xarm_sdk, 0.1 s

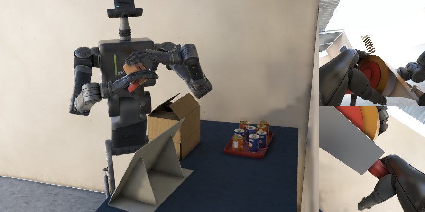R 595 19 1217, 22 86 -46, 1 47 88, 96, tips 16 -12 123, 20 101 126, 4 107 125, -13 107 122, -28 105 102. L 464 -2 1273, -20 -71 -67, -9 70 -71, 96, tips 16 13 122, 22 -109 123, 5 -104 125, -11 -102 122, -28 -98 106. Base. Camera 1990 -203 1592, -94 18 -30, 19 98 -4
right.set_servo_cartesian([594.5, 18.7, 1217.3, 117.3, 5.4, 168.7])
right.set_gripper_position(850)
right.move_thumb(15.5, -11.9, 123.0)
right.move_index(20.5, 101.5, 125.5)
right.move_middle(4.4, 106.5, 125.1)
right.move_ring(-12.7, 107.0, 121.5)
right.move_little(-28.0, 104.6, 101.9)
left.set_servo_cartesian([463.6, -1.8, 1273.1, -133.4, -12.0, 175.2])
left.set_gripper_position(850)
left.move_thumb(15.8, 13.1, 122.4)
left.move_index(21.6, -109.0, 122.8)
left.move_middle(4.8, -104.4, 125.2)
left.move_ring(-11.5, -102.3, 121.7)
left.move_little(-28.0, -97.7, 105.8)
base.move(0.0, 0.0, 0.0)

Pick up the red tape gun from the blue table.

right.set_servo_cartesian([594.3, 18.7, 1217.4, 117.3, 5.5, 168.7])
right.set_gripper_position(764)
right.move_thumb(58.9, 25.3, 119.1)
right.move_index(23.6, 122.3, 115.4)
right.move_middle(4.4, 121.0, 122.1)
right.move_ring(-13.2, 114.5, 118.5)
right.move_little(-29.0, 105.6, 101.4)
left.set_servo_cartesian([463.5, -1.5, 1274.1, -133.3, -11.8, 175.2])
left.set_gripper_position(793)
left.move_thumb(10.7, -10.9, 124.4)
left.move_index(19.8, -80.0, 128.4)
left.move_middle(4.6, -84.0, 125.2)
left.move_ring(-10.0, -94.9, 122.9)
left.move_little(-28.0, -97.9, 106.2)
base.move(0.2, 0.0, 0.0)
